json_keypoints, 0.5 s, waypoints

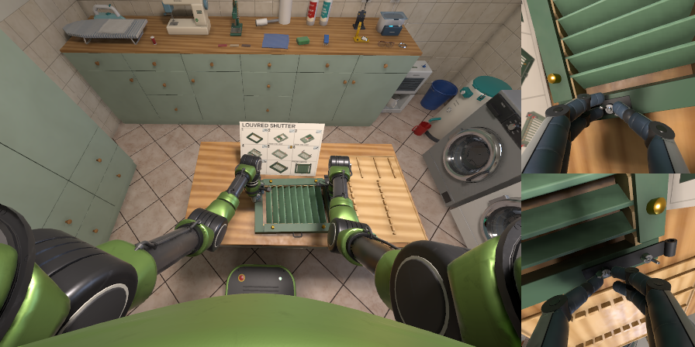R 519 -356 67, 18 -23 -96, 97 -14 21, 11, tips 0 -15 145, 12 13 146, -12 13 146. L 509 14 67, 14 -25 -96, -94 29 -21, 11, tips 0 15 145, 12 -13 147, -12 -14 147. Base. Camera 100 0 999, 49 1 -87, 2 -100 0
{"right": {"points": [497.5, -328.8, 182.3, 503.8, -354.0, 64.1, 533.8, -358.3, 70.7], "thumb": [0.0, -15.1, 145.4], "index": [11.5, 12.9, 146.2], "middle": [-11.5, 13.1, 146.3]}, "left": {"points": [492.4, 43.3, 181.7, 494.0, 18.1, 63.3, 523.2, 9.1, 69.7], "thumb": [0.0, 14.9, 145.2], "index": [11.5, -13.3, 146.6], "middle": [-11.5, -13.6, 146.7]}, "base": [0.0, 0.0, 0.000]}

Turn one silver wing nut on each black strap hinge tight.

{"right": {"points": [532.7, -323.2, 181.9, 511.6, -338.8, 63.8, 519.5, -367.7, 70.2], "thumb": [0.0, -14.9, 145.0], "index": [11.5, 14.0, 147.1], "middle": [-11.5, 12.6, 146.4]}, "left": {"points": [527.6, 43.4, 181.8, 504.8, 33.4, 63.4, 506.8, 3.6, 69.5], "thumb": [0.0, 13.8, 146.2], "index": [11.5, -13.1, 146.8], "middle": [-11.5, -13.1, 146.8]}, "base": [0.0, 0.1, 0.000]}
